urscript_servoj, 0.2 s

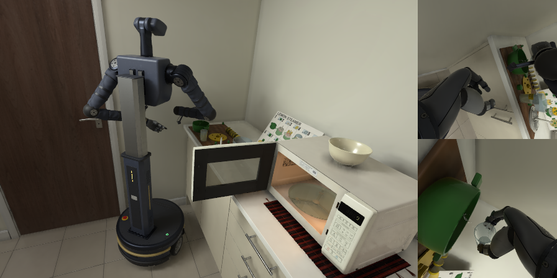R joints 32 26 -80 102 -39 -115 20, 460 -227 129, 16 -96 -23, 99 17 0, 43, tips 15 16 125, 23 74 126, 6 74 126, -10 43 56, -22 42 51. L joints -40 18 -19 118 61 -31 39, 239 8 62, -1 -98 -18, -84 -9 53, 10, tips 15 -30 124, 15 -64 125, 6 -44 74, -10 -40 66, -22 -39 59. Torso joints 906. Base. Camera -1109 -837 701, 86 30 -41, 36 -93 6
servoj([0.5552, 0.4566, -1.4002, 1.7842, -0.6844, -2.0100, 0.3548]) # right
rq_move(142) # right
set_thumb([0.015, 0.016, 0.125]) # right
set_index([0.023, 0.074, 0.126]) # right
set_middle([0.006, 0.074, 0.126]) # right
set_ring([-0.010, 0.043, 0.056]) # right
set_little([-0.022, 0.042, 0.051]) # right
servoj([-0.6981, 0.3085, -0.3298, 2.0573, 1.0733, -0.5387, 0.6728]) # left
rq_move(230) # left
set_thumb([0.015, -0.030, 0.124]) # left
set_index([0.015, -0.064, 0.125]) # left
set_middle([0.006, -0.044, 0.074]) # left
set_ring([-0.010, -0.040, 0.066]) # left
set_little([-0.022, -0.039, 0.059]) # left
set_torso([0.906])
set_base([0.000, 0.000, 0.0000])

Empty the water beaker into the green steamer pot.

servoj([0.5289, 0.4291, -1.3949, 1.7392, -0.7721, -2.0130, 0.3029]) # right
rq_move(182) # right
set_thumb([0.017, 0.049, 0.116]) # right
set_index([0.021, 0.056, 0.122]) # right
set_middle([0.005, 0.057, 0.120]) # right
set_ring([-0.011, 0.042, 0.056]) # right
set_little([-0.022, 0.041, 0.051]) # right
servoj([-0.6998, 0.3076, -0.3290, 2.0615, 1.0695, -0.5407, 0.6761]) # left
set_thumb([0.015, -0.029, 0.125]) # left
set_ring([-0.010, -0.040, 0.065]) # left
set_little([-0.021, -0.038, 0.059]) # left
set_torso([0.905])
set_base([0.000, 0.000, -0.0001])
